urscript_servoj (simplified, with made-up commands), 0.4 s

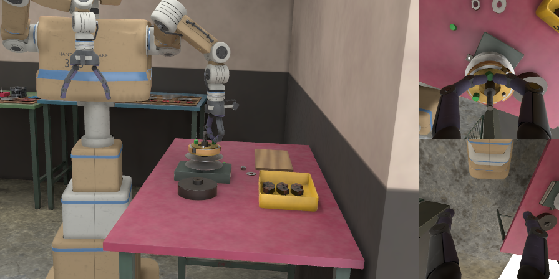R joints 127 -10 -98 98 -70 33 111, 284 7 280, 0 0 -100, 0 100 0, 126, tips 0 -74 146, 0 74 147. L joints 113 -5 123 119 53 5 0, 293 443 125, 0 0 -100, 94 34 0, 8, tips 0 14 131, 0 -11 131. Torso joints 540. Base. Camera 1871 270 513, -97 10 -23, 9 100 3
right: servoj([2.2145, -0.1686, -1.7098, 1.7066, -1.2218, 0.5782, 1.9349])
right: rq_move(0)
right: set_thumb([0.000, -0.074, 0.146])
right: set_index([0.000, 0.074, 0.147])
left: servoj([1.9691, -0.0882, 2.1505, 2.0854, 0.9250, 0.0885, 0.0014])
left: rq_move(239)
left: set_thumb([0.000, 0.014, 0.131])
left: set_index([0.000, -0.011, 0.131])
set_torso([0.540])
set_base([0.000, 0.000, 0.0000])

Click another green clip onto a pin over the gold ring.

right: servoj([2.2149, -0.1725, -1.7125, 1.6989, -1.2219, 0.5809, 1.9306])
left: servoj([1.9349, -0.0749, 2.1688, 2.0619, 0.9185, 0.0628, 0.0136])
left: rq_move(255)
left: set_thumb([0.000, -0.004, 0.117])
left: set_index([0.000, 0.017, 0.109])
set_base([0.000, 0.000, -0.0001])
